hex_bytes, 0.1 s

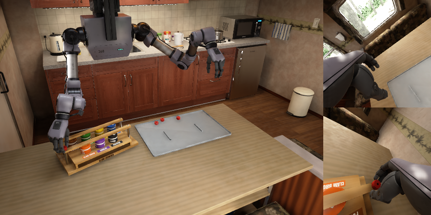R -463 711 895, -1 100 0, -11 0 -99, 30, tips 14 25 124, 22 69 125, 5 69 124, -12 42 57, -28 39 53. L 293 459 1253, 0 100 0, -43 0 91, 66, tips 15 -6 125, 24 -88 125, 5 -87 126, -11 -40 66, -27 -38 59. Base. Camera 1673, 0 48 88, 100 -1 0

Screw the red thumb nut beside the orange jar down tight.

8057FB8028057F0598AE580080080080080080080080D8008027F58198037F58238008008008008008004ED800800800800800800800800800800800800800800800800800800
